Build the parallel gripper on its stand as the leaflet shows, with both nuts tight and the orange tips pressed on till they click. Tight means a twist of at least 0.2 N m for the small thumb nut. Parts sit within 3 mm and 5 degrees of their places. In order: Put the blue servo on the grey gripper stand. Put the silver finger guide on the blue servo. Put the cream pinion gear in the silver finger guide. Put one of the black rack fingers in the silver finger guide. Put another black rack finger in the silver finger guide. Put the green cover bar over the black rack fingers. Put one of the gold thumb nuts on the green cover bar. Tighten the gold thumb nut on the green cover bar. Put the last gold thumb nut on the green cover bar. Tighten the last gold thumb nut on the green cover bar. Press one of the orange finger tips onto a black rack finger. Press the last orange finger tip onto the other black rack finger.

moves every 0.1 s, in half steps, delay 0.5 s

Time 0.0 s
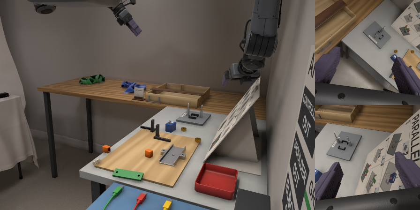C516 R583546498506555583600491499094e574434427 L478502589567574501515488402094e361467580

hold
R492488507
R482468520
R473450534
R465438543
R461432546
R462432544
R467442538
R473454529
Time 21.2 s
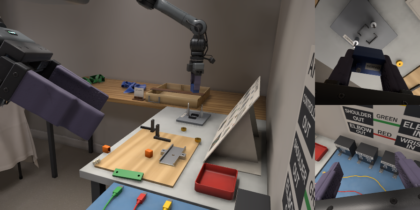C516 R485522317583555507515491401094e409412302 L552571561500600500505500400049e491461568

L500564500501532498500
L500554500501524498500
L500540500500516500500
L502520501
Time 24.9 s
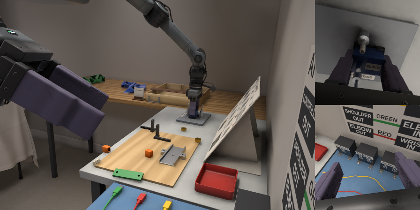C516 R485522317583555507515491401094e409412302 L553601561500600500457500410049e500480550

hold
hold
L500496500
L500478500
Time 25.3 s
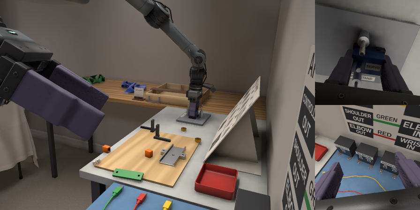C516 R485522317583555508515491401094e409412302 L552602562499600501457500410062e500481549

L500458500
L498440495499500497500
L492434483496500494477
L477454454495500491500
L464480421493500486468
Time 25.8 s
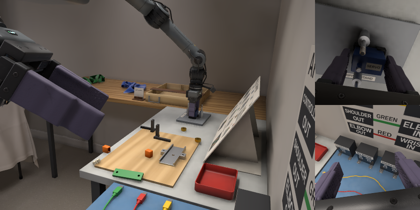C516 R485522317583555507515491401094e409412302 L552600562499600501457500410062e499479551

L456498405491500482500
L454502408489498482500
L457502407488498479500
L456504405487500476500
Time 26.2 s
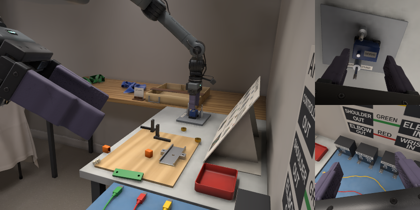C516 R485522317583555508515491401094e409412302 L550588557504600499457501410062e493468564

L455506406488500474500e482500511
L456506409488498474500
L459506408486498474500
L457506407487500472500
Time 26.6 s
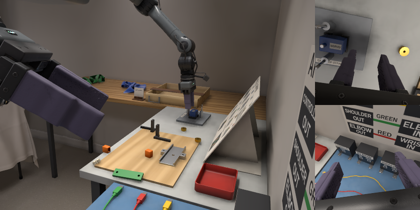C516 R485522317583555508515491401094e409412302 L542588539516598493458501409030e484465571

L457506407487500472500
L457506407488500473500
L455506406488500473500
L457506407488498474500
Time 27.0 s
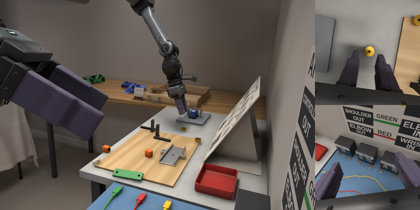C516 R485522317583555508515491401094e409412302 L531589516537591484459500409030e480468572

L456508409489498475500
L456508409489500475500
L455508411490500478500
L458508414491498481500e479580426
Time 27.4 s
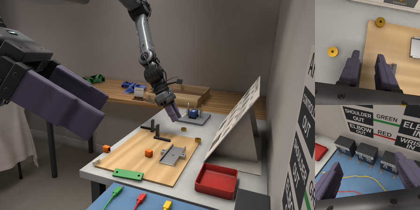C516 R485522317583555507515491401094e409412302 L522590496555580476459500409030e478480568

L464508421494498484500
L471510434495500487500
L483516457497500492500
L493518477498500495500
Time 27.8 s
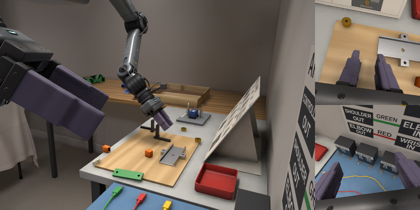C516 R485522317583555507515491401094e409412302 L512591476567568470460500408030e474498556

L501510489
hold
L500500500
hold
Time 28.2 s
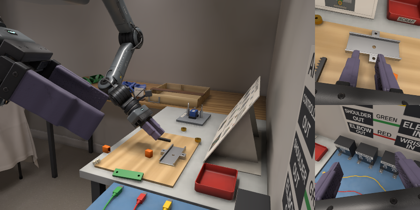C516 R485522317583555507515491401094e409412302 L505593462573560468460500408030e470510543

L502502501
L512508497
L523516493500498500500
L524528491
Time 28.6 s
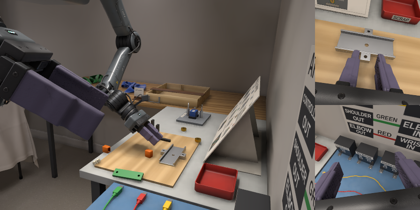C516 R485522317583555507515491401094e409412302 L505595460574559468460500408030e469511541

L519534493
L512530497
L508522497
L503514499
hold
